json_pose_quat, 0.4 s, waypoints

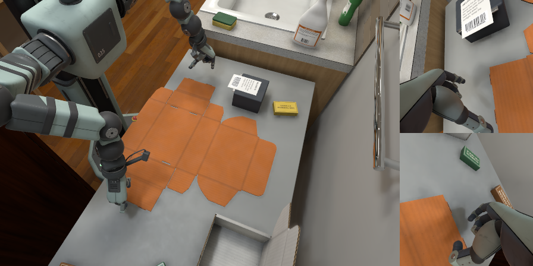R 408 -383 31, -7 16 -98, 37 -91 -18, 29, tips 13 11 90, 13 68 91, 5 37 62, -8 34 55. L 404 190 78, -27 -14 -95, -70 -66 29, 61, tips 13 11 103, 13 -89 104, 5 -37 63, -9 -34 55. Base. Camera 709 -512 773, -22 49 -84, 91 41 0
{"right": {"position": [0.408, -0.383, 0.031], "rotation": [0.086, -0.978, -0.189, 0.018], "gripper": 0.029, "thumb": [0.013, 0.011, 0.090], "index": [0.013, 0.068, 0.091], "middle": [0.005, 0.037, 0.062], "ring": [-0.008, 0.034, 0.055]}, "left": {"position": [0.404, 0.190, 0.078], "rotation": [0.118, 0.905, -0.398, -0.096], "gripper": 0.061, "thumb": [0.013, 0.011, 0.103], "index": [0.013, -0.089, 0.104], "middle": [0.005, -0.037, 0.063], "ring": [-0.009, -0.034, 0.055]}, "base": [0.000, 0.000, 0.000]}

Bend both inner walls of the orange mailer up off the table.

{"right": {"ring": [-0.008, 0.034, 0.056]}, "left": {"position": [0.395, 0.172, 0.071], "rotation": [0.099, 0.964, -0.242, -0.056], "thumb": [0.013, 0.010, 0.103], "middle": [0.005, -0.037, 0.062], "ring": [-0.008, -0.034, 0.056]}}
